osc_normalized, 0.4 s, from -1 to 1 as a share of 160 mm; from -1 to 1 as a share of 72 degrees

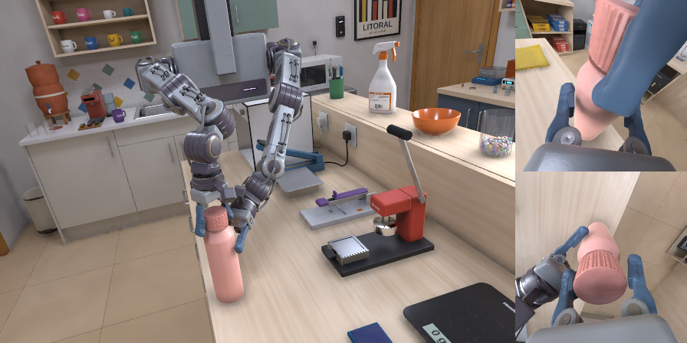R 530 -135 209, 2 -4 -100, 59 -80 5, 72. L 524 -125 145, 69 -64 -32, -68 -73 0, 72. Base. Camera 1194 -152 605, -90 17 -40, 24 96 -12

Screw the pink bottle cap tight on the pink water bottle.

[-0.001, -0.003, 0.087, 0.002, 0.001, -0.003, -1.00, -0.044, 0.044, 0.023, 0.000, 0.000, 0.000, -1.00, 0.000, 0.000, 0.000]
